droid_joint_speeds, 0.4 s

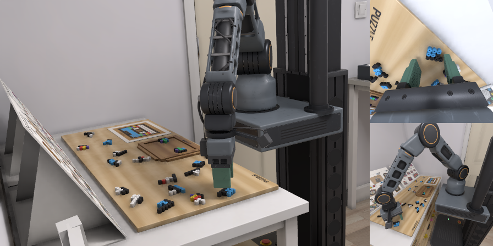R joints -46 42 99 0 39 -97, 387 344 831, 0 0 -100, 60 80 0, 50. Torso joints 485. Base. Camera 832 1145 1208, -40 -88 -25, -90 43 -8

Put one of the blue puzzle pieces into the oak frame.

[-0.01, 0.03, -0.04, -0.02, 0.02, 0.00, 0.47, 0.000, 0.000, 0.000, 0.000]
